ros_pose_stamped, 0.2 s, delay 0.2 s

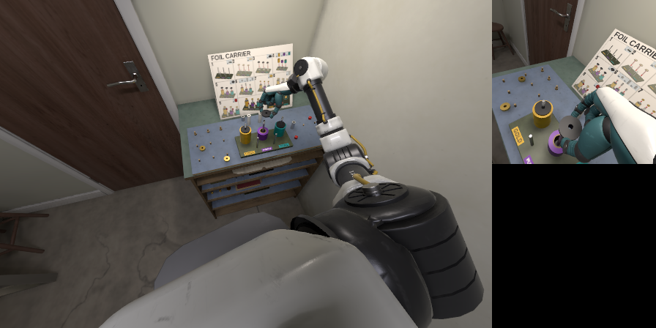R 519 -347 179, -14 34 -93, 92 39 0, 22, tips 15 21 124, 15 72 126, 7 45 63, -10 43 56, -22 42 51. Base. Camera 59 -34 672, 47 -22 -86, -42 -91 0
pose: {position: {x: 0.5189, y: -0.3466, z: 0.1789}, orientation: {x: -0.541, y: -0.819, z: -0.106, w: 0.157}}
gripper: {position: 0.0225}
thumb: {thumb_x: 0.0150, thumb_y: 0.0206, thumb_z: 0.1240}
index: {index_x: 0.0155, index_y: 0.0716, index_z: 0.1256}
middle: {middle_x: 0.0067, middle_y: 0.0446, middle_z: 0.0625}
ring: {ring_x: -0.0101, ring_y: 0.0432, ring_z: 0.0558}
little: {little_x: -0.0218, little_y: 0.0417, little_z: 0.0506}
base: {forward: 0.0000, left: 0.0000, turn_left: 0.000}

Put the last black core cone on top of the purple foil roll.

pose: {position: {x: 0.5177, y: -0.3390, z: 0.1690}, orientation: {x: -0.530, y: -0.826, z: -0.103, w: 0.163}}
gripper: {position: 0.0074}
thumb: {thumb_x: 0.0160, thumb_y: 0.0321, thumb_z: 0.1222}
index: {index_x: 0.0163, index_y: 0.0593, index_z: 0.1224}
middle: {middle_x: 0.0068, middle_y: 0.0447, middle_z: 0.0624}
ring: {ring_x: -0.0104, ring_y: 0.0426, ring_z: 0.0561}
little: {little_x: -0.0214, little_y: 0.0417, little_z: 0.0506}
